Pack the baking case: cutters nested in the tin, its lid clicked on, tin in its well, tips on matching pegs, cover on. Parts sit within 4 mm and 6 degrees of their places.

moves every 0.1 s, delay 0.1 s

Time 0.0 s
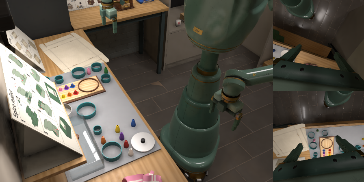C542 R457691590500600499558500419110e500625648 L587713432500600499558499419110e656646450

hold
R502498494
R506496485499499501500
R510492473499498502500
R514488464499498502500
R517485456498498502500
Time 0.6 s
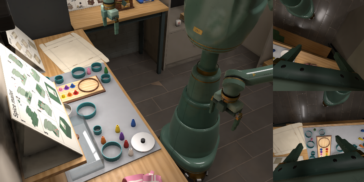C542 R460689581498600498560500420110e499626646 L587713432500600499558499419110e656646450

R518483453498498502500
R518481453499498502500
R518480453499498502500
R518480452498497502500
R518480452
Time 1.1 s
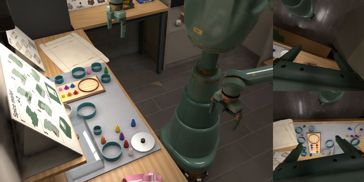C542 R470679556494600496563500422110e493628631 L587713432500600499558499419110e656646450

R518479453498498501500
R518479453498498502500
R519479453498498502500
R519479453498498502500e498495456
R518479453498498502500
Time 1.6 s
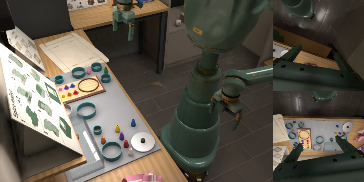C542 R480668530491599493566500425110e488626608 L587713432500600499558499419110e656646450

R518479453498498502500
R518480452498498502500
R518481452498498502500
R518481452498497501500
R519482452498497501500e517491455
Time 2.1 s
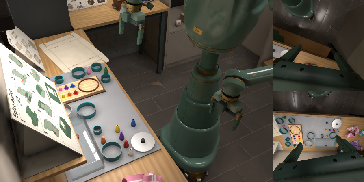C542 R490657504488599490568501427110e491620583 L587713432500600499558499419110e656646450

R518485454497498502500
R517488456497498502500
R514492463498498502500
R511497473498499502500
R506499485
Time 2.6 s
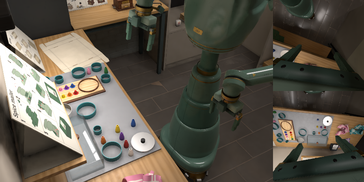C542 R500651480486598486571501430110e503614558 L587713432500600499558499419110e656646450

R502500495 L500499501
hold
hold
hold
L500499500
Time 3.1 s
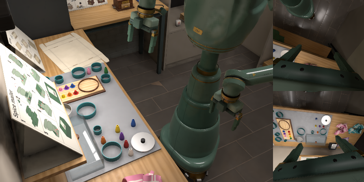C542 R501651478485598485571500430110e504614557 L587713432500600499558499419110e656646450

L497497500
L491494501500500501500e494498496
L485491501500500502500e491495493
L480487500500501503500e488493491
R500499500 L475483499500501503500e484492490
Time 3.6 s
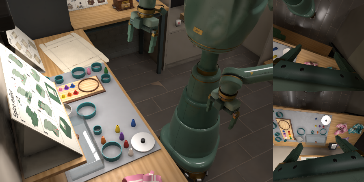C542 R501651478485598485571500430110e504614557 L582710432498600499558500419110e654645448

L472480499501500503500e481489488
L471476498500500504500e480485486
L470472497499500504500e480482485
L470468496499500503500e479479485
L472465495499500503500e479476486
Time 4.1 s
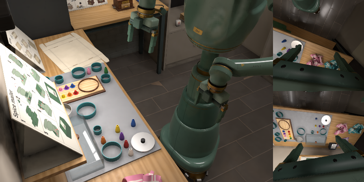C542 R501651478485598485571500430110e504614557 L567698430492600498558503418110e644638441

L475463494498499503500e481473487
L478462493498498502500e483471488
L481461491498497502500e484469489
L484461490497496502500e487467490
L488462490497495502500e490467492
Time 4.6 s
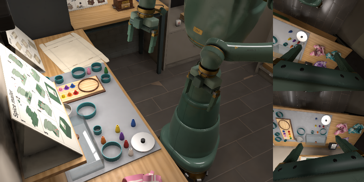C542 R500651478485598485571500430110e504614557 L554677426488599494561503421110e634623434

L491464490497495501500e492468494
L494466490498495501500e495471496
L496469491498495501500e497473497
L498472491498495501500e499477499
L500477492498496501500e500480499
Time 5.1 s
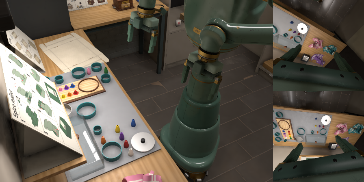C542 R501651478485598485571500430110e504614557 L550659421486598488568500427110e630606431

L500482494498497501500e501483499
L501488497499498501500
L500490498
L500497499500499500500
L500499500
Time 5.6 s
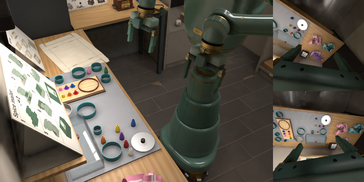C542 R500650478485598485571500430110e504614557 L550652418485598485571500430110e631599431

hold
hold
hold
hold
L501499501
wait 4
B502498499
B505496498
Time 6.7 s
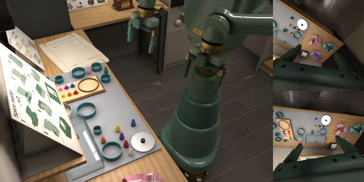C542 R500651478485598485571500430110e504614557 L550651418485598485571500430110e630599431

B508495497
L498500501 B511493495
B514491494
B516490493
B518488492
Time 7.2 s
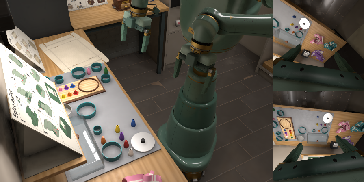C542 R492651480485598485570500429110e498614558 L541651419485598486570500429110e623599430

B520486491
B522486491
B524485490
B525483489
B525483489
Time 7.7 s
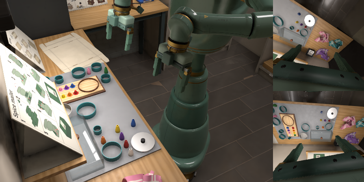C542 R475651483484598486567500426110e484614561 L522651421485598486568500426110e605599429

B526483489
B526483489
B526482489
B526483489
B525484489
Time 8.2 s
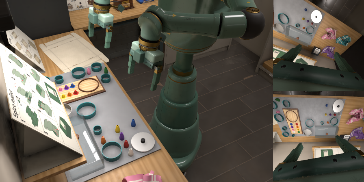C542 R455651488484598487564500423110e467614566 L499652424484598487564500424110e582599429

B524484490
B523485491
B521486491
B519487491
B517489493
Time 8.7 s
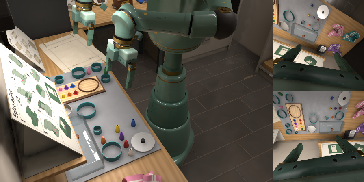C542 R436651494483598487561500421110e450614572 L477652428484598487561500421110e558599430

B514491494
B511492495
B509494496
B506496497
B503498499
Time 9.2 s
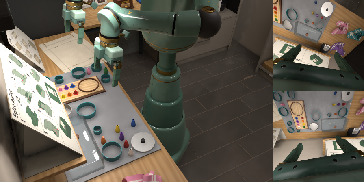C542 R428651497483598488560500420110e443614574 L468651430483598488560500420110e549599430

hold
hold
hold
hold
hold
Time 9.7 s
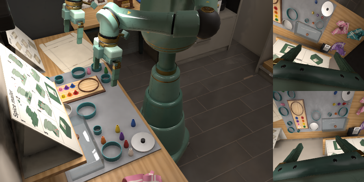C542 R428651497483598488560500420110e443614574 L468651430483598488560500420110e549599430

hold
R501503500e499502500 L501503500e500504500
R501506500 L501506500e500508499
R500510501e498507501 L500510500e500513500
R500512501e498509501 L500513501e500516500
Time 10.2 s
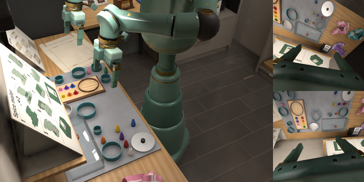C542 R428653497483598488560500420110e443615574 L468653430483598488560500420110e549601430

R500516500e498514501 L500516501e500519499
R500519500e498517500 L500519500e500522499
R500522501e498520501 L501522500e500524499
R500524500e498520501 L500524500e500523499
R500525500e498520501 L500524500e500523499
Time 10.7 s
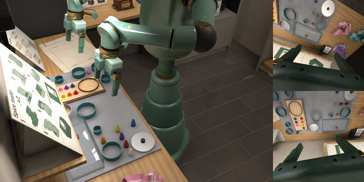C542 R428663497483598488560500420110e442623575 L468664430483598488560500420110e549612430

R500522501e498519501 L500522501e500523499
R501517501e498516501 L501518501e500519499
R501514501e498514500 L501514500e500516499
R501514500e498514500 L501514500e499516499
R500516500e498516500 L500516501e499517499
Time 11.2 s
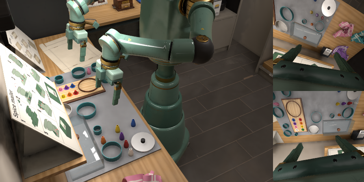C542 R428674497483598488560500420110e441633575 L468675430483598488560500420110e549623429

R500517500e497516500 L500517501e499518499
R500519500e497518500 L500519500e499520499
R500520501e497519500 L501520500e499521499
R500517501e497517500 L500517500e499519499
R501516500e497516500 L500516501e499518499
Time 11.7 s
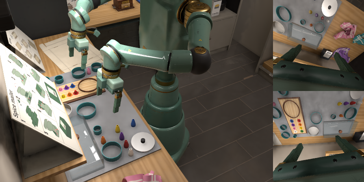C542 R428685497483598488560500420110e439644575 L468686430483598488560500420110e549635429

R501516500e497516500 L500516501e499518498
R500517501e496517500 L500517500e499519498
R500520501e496519500 L500520500e499521498
R500520500e496518500 L501519501e499521498
R500519500e496517500 L501518500e499520498
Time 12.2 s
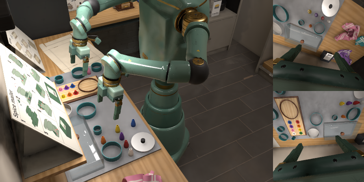C542 R428695497483598488560500420110e437652575 L468695430483598488560500420110e548644428

R501518500e496517500 L500519500e499520498
R501519500500500499500e496518500 L500520500e499520498
R500519500e495518500 L500519501e499520498
R500519501e495518500 L500519501e499521498
R500517501e495517500 L501517500e499520498
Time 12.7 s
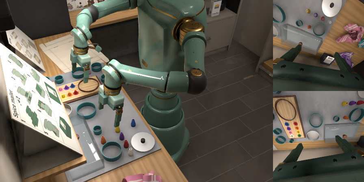C542 R428705497484598488560500420110e435661575 L467706430483598488560500420110e548655427

R500517500e495516500 L501517500500500499500e499519498
R500518500e495517499 L501518500e498519498
R500519501e494517500 L500519500e499520497
R500520501e494518500 L500520500e500521497
R500519500e494518499 L500519501e500521497
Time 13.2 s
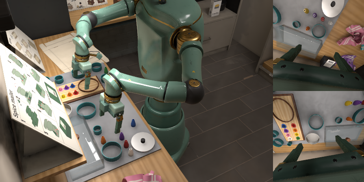C542 R427715497484598488560500420110e432671575 L468716430484598488560500420110e548666425

R501519500e494518499 L500519501e500521497
R501520500e494518499 L500520500e500522497
R500520500e494517499 L500520500e500521497
R501518501e493516499 L501518500e500520497
R501518501e493516499 L501518500e500521497
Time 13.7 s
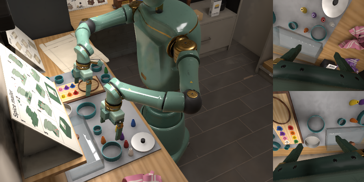C542 R427726497484598488560500420110e428680575 L467727430484598488560500420110e547677424

R500518500e493515499 L500518501e500520497
R500519500e493516499 L500519501e499520497
R500519501e493516499 L501519500e500521497
R501518501e493514499 L501519500e500521497
R501517500e493513499 L500517501e500519497
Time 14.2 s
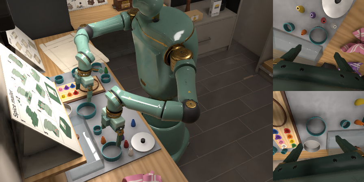C542 R427737497484598488560500420110e425689575 L468738430484598488560500420110e547689422

R501516500e493513499 L500517501e499519497
R501515501e493511499 L501516501e500519497
R500513501e493509499 L501513500e500518497
R501510500e493506499 L501509500e500516497
R501506500e495502499 L500506501500500501500e500511498
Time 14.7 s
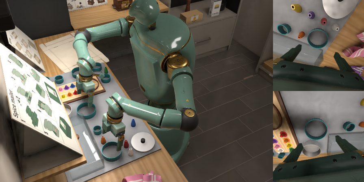C542 R428745497484598488560500420110e421695574 L468746430484598488560500420110e547699421

R500502501500500501500e498498500 L500502501e501505499
Re500497500
hold
hold
hold
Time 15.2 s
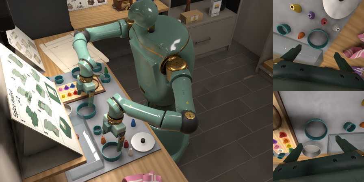C542 R428746497483598488560500420110e420695574 L468747430483598488560500420110e547702420

R501500500500500500460 L501498500
R501499500500500500460 L500490501
R500500501500500500460 L499481501500500500460
R498502503500500500486 L499470501500500500460
R497504505 L499461502500500500460
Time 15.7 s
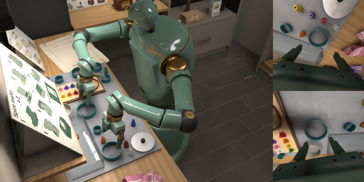C542 R428746497483598488560500420064e420695574 L468741430483598488560500420090e546700420

R498508504 L498464503500500499479
R500512502 L497476503
R500518501 L498506502
R500523500 L499535501
R501526500 L500549500
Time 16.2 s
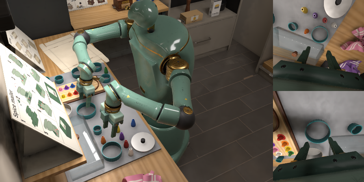C542 R427753498483598488560500420064e419699576 L466733431484598488560500420054e543696420

R501526500 L500549501500501501500
R501523501 L501543501
R501519501 L501535501
R501514500 L501524501
R500509500500500500517 L501515501
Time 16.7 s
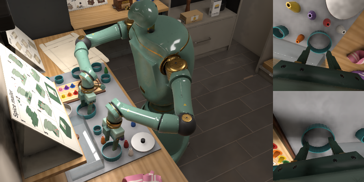C542 R427766498483598488560500420064e419707576 L466756431484598488559500420054e545705420

R501504501 L501507500
R501501501
hold
L500499501
R500497500
R500494500
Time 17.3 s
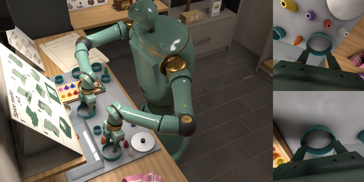C542 R427767498483598488560500420079e420709576 L466759431483598488560500420054e546706420

R500486500
R501479500
R500475500
R498476500
R489480499500498500500
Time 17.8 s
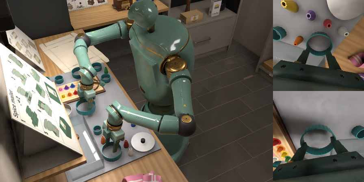C542 R427758498483598488560500420079e419704575 L466759431483598488559500420054e546706420

R478486497500496500500
R467492494500495500500
R461496493500495500500
R459498493500495500500
R459500494499495500500
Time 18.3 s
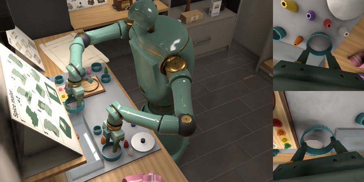C542 R411752495485598487566500425079e419702575 L466759431483598488559500420054e546706420

R463502494499495500500
R470504495500495501500
R480503496500496501500
R488502498499497501500
R494502500
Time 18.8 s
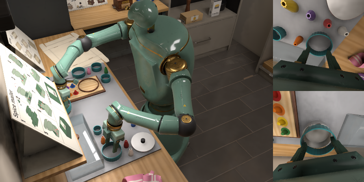C542 R395754492486598485572500431079e421704571 L466759431483598488559500420054e546706420

hold
hold
R501499500
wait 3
R501498500
hold
hold
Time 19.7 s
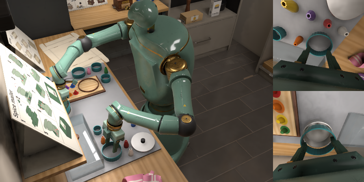C542 R394754492486598485573500431079e421705571 L466759431483598488559500420054e546706420

hold
R500503500
R499506500
R500509500
R500510500 L500501500
R501512500 L501506500
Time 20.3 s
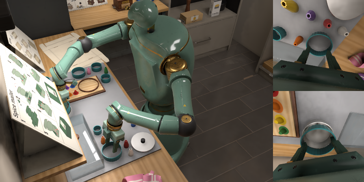C542 R394757492486598485573500431079e422707570 L466759431483598488559500420054e546707420

R501514500 L501512500
R500513500 L501516499
R500511501 L501517500
R501509501 L501514500
R501506501 L500510501
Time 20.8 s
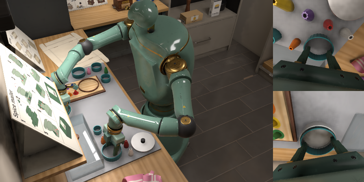C542 R394764492486598485573500431079e423710570 L466766431483598488559500420054e546709421

R500503500
hold
L501499500
R501498501500500500490 L501499500500500500517
R501499501500500500490
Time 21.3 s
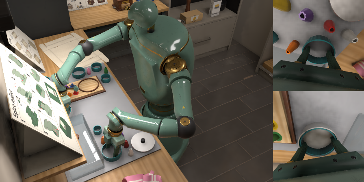C542 R394766492486598485573500431079e423711570 L466768431483598488559500420054e546710421

R500499500500500500490
hold
hold
R501495501 L500497500
R501490501 L500493500
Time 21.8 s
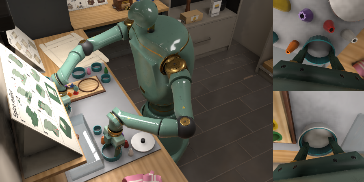C542 R394765492486598485573500431065e423711570 L466768431483598488559500420069e546710421

R500481500 L500484500
R500475503 L501476501
R502479517 L501466500
R503487533500500500480 L500460500
R504493546 L499462501
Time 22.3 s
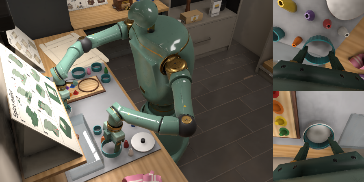C542 R394756497486598485573500431065e418706579 L467756431483598488560500420069e546705420

R505496552 L499469503
R506498554 L494478515500502499500
R506500555 L486485529500504499500
R505501556 L476489537500505500500
R505502556 L469492539500505500500
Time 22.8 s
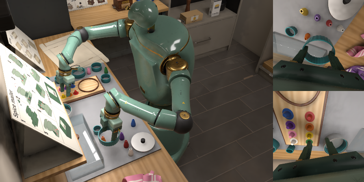C542 R396754522485598484573500431045e413706603 L463743437483598489557500418069e540701420

R506502555 L465494539500505500500
R506502555 L463495538499505500500
R506502555 L462496537500505501500
R506503555 L462498536500505501500
R506504554 L461499535500504501500
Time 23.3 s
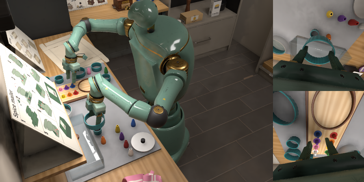C542 R399755554485598484573500431045e420706638 L442740460482598490548500412069e509699429

R506504553 L460501534500504501500
R505504548 L459503533500505501500
R504504540 L459505533500505501500
R503504528 L458508531500505501500
R502503517 L458510530500505501500
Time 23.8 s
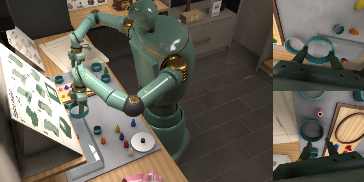C542 R401757578485598484573500431045e431704656 L422741476482598491542499409069e491699442

R501501508501500500500 L458514528501505501500
L459518525500505501500
L465521519500505501500
L472520513500505502500
L481516507500504502500
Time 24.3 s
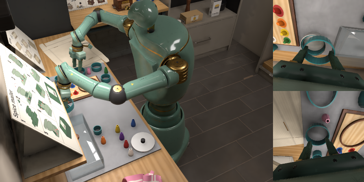C542 R401758582486598485573500431045e433704659 L400750491482598493533499406069e475704465

L489511502500503502500
L495506500
hold
hold
hold
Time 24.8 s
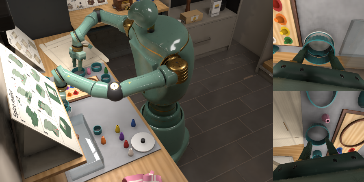C542 R401758582486598485573500431045e433704659 L394755493480598494529500404069e472707472

hold
hold
L500499499
hold
hold
L500499500
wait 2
